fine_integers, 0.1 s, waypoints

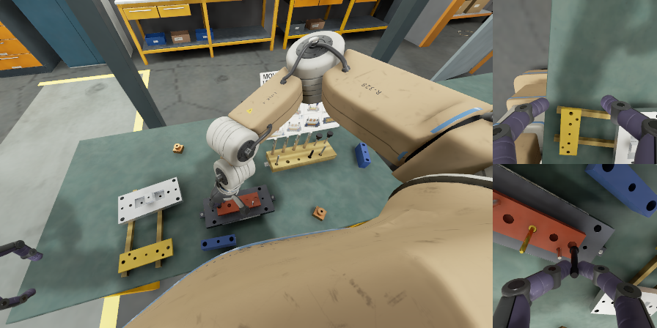R 301 -37 107, 17 20 -97, -29 95 14, 4, tips 0 -11 145, 0 9 146. L 287 420 172, 0 0 -100, 100 0 0, 59, tips 0 38 146, 0 -38 146. Base. Head -24 56. Camera 81 -27 631, 51 -23 -83, -41 -91 0
30074,-3709,10728,-4077,29091,2549,390,0,-1107,14505,0,943,14590,28750,41970,17156,22191,22195,-40,5915,0,3810,14589,0,-3765,14649,0,0,0,-4264,9760

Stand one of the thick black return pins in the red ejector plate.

30075,-3743,10676,-4081,29092,2550,0,0,-62,14036,0,-691,13813,28760,41941,17160,22175,22309,17,5873,0,3878,14599,0,-3779,14642,-3,-4,-3,-4264,9760
